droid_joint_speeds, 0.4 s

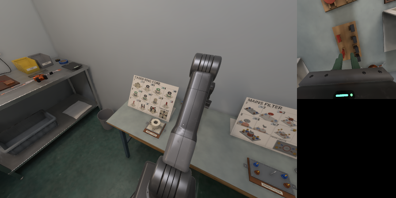R joints 7 59 64 1 60 12, 650 -137 118, -6 2 -100, 33 94 0, 24. Torso joints 538. Base. Camera -87 27 790, 72 25 -64, 32 -95 0

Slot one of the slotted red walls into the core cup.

[0.05, 0.06, 0.02, -0.04, -0.23, -0.38, 0.78, 0.000, 0.000, 0.000, 0.000]
